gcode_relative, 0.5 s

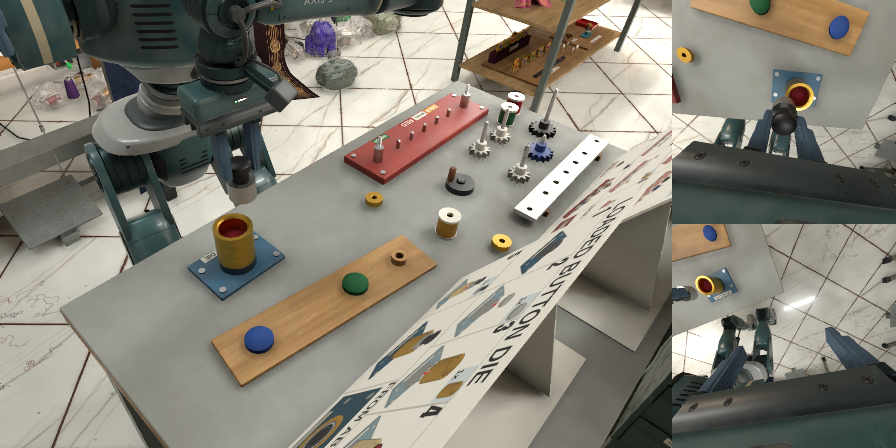R 256 -329 342, 0 0 -100, 0 -100 0, 110. L 363 -76 168, 0 0 -100, 0 -100 0, 31. Base. Camera 853 -323 566, -55 48 -68, 63 78 3

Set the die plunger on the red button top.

T2 G91 G1 X8.7 Y-22.4 Z-8.7 A0.3 B-0.2 C0.0 S22.8
